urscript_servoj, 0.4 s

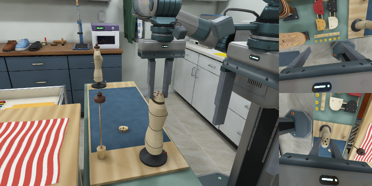R joints 108 9 -91 96 108 -90 -2, 532 66 269, 0 0 -100, 100 -2 0, 36. L joints 109 64 -85 120 -71 105 -121, 474 353 298, 0 0 -100, 0 -100 0, 128. Torso joints 672. Base. Camera 741 579 509, -25 -88 -40, -96 26 3
servoj([1.8884, 0.1493, -1.5901, 1.6698, 1.8814, -1.5660, -0.0342]) # right
rq_move(184) # right
servoj([1.9017, 1.1140, -1.4748, 2.0879, -1.2437, 1.8344, -2.1158]) # left
rq_move(0) # left
set_torso([0.672])
set_base([0.000, 0.000, 0.0000])

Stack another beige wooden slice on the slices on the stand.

servoj([1.8780, 0.1504, -1.5959, 1.6811, 1.8703, -1.5569, -0.0266]) # right
rq_move(193) # right
set_base([0.000, 0.000, 0.0003])
